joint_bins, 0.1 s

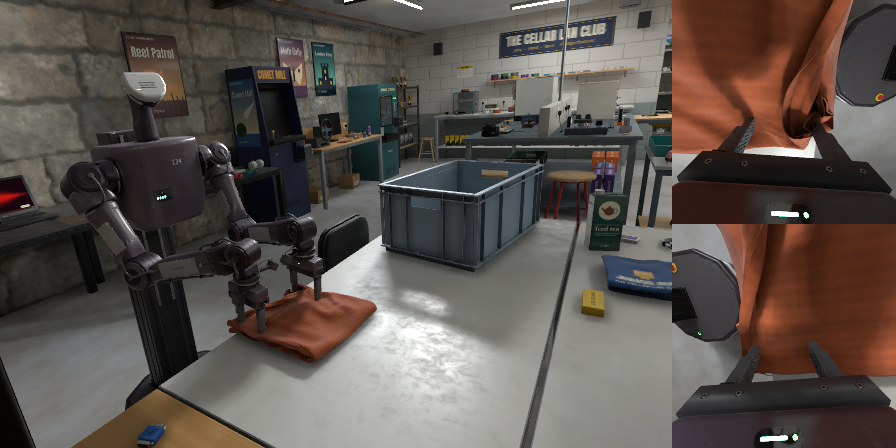R joints 25 -7 -16 80 7 -110 103, 534 -83 25, -9 0 -100, 100 -3 -9, 70. L joints 25 -5 -8 80 -2 -109 100, 550 132 25, -7 0 -100, -100 3 7, 83. Torso joints 650. Base. Camera 1327 -702 589, -58 76 -30, 81 59 -8

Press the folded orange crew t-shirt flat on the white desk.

125 129 126 132 129 130 129 177 126 128 128 131 128 128 128 209 128 128 128 128
